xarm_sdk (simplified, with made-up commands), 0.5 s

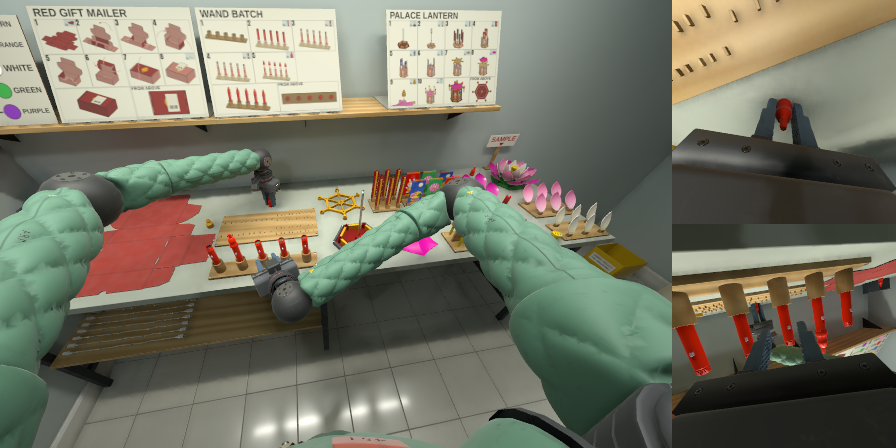R 594 129 89, 86 40 -31, -42 91 0, 36. L 984 157 17, 0 -1 -100, 53 85 -1, 22. Base. Camera 148 -11 612, 74 -11 -67, -15 -99 0
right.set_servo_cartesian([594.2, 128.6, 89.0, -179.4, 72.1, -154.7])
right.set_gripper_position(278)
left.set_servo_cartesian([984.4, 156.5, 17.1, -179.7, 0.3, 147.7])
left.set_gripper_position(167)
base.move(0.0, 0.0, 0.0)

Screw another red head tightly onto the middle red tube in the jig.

right.set_servo_cartesian([627.7, 143.6, 77.3, -179.3, 72.1, -154.6])
left.set_servo_cartesian([979.7, 157.5, 58.7, -187.3, 14.3, 147.3])
left.set_gripper_position(2)
